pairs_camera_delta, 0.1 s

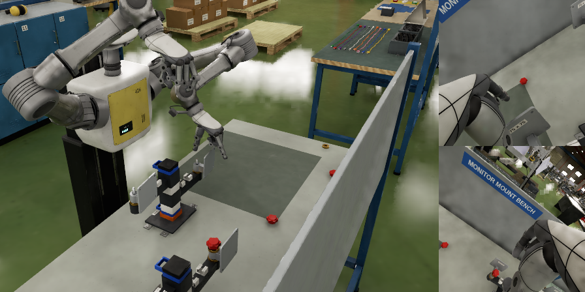R -106 -149 1074, -1 87 49, 86 26 -44, 22, tips 15 24 122, 17 78 123, 7 47 80, -11 43 71. L -35 22 1472, -1 89 46, -91 -20 36, 73, tips 9 10 133, 16 -112 134, 6 -47 80, -11 -43 71. Base. Camera 940, 1 -87 -50

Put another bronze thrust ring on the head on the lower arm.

R: position x=+0 y=+0 z=+0 rotation rx=-0.1 ry=+0.0 rz=+0.0 grip=-1 thumb thumb_x=+0 thumb_y=+0 thumb_z=+0 index index_x=+0 index_y=+0 index_z=+0 middle middle_x=+0 middle_y=+0 middle_z=+0 ring ring_x=+0 ring_y=+0 ring_z=-1 | L: position x=+13 y=-15 z=+1 grip=-7 thumb thumb_x=+1 thumb_y=-7 thumb_z=+1 index index_x=+0 index_y=+5 index_z=+1 middle middle_x=+0 middle_y=+0 middle_z=-1 ring ring_x=+0 ring_y=+0 ring_z=+0 | base forward=+0 left=+0 turn_left=+0.0
